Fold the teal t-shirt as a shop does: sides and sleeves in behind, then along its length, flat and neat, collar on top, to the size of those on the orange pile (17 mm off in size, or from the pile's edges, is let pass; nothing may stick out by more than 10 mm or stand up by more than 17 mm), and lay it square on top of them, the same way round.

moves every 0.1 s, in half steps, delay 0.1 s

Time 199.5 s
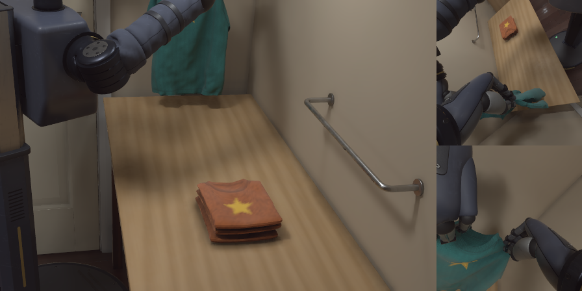C527 R507599742492594533509468594000t515541624i522551626m504550626r488547621l472549609e497587630 L469599733492594534450467580000t515462625i522450626m505449626r487453621l472451610e399586729

hold
hold
hold
hold
hold
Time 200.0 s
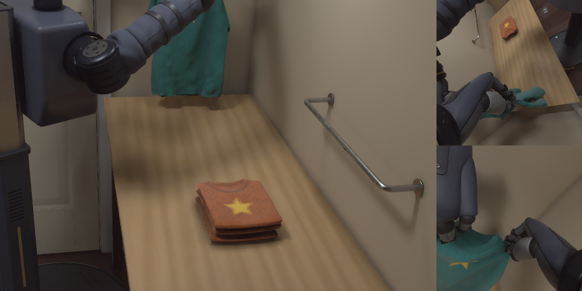C527 R507599742492594533509468594000t515541624i522551626m504550626r488547621l472549609e497587630 L469599733492594534450467580000t515462625i522450626m505449626r487453621l472451610e399586729

hold
hold
hold
hold
hold
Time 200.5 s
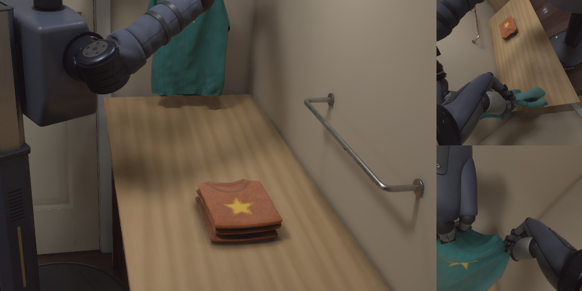C527 R507599742492594533509468594000t515541624i522551626m504550626r488547621l472549609e497587630 L469599733492594534450467580000t515462625i522450626m505449626r487453621l472451610e399586729

hold
hold
hold
hold
hold
hold
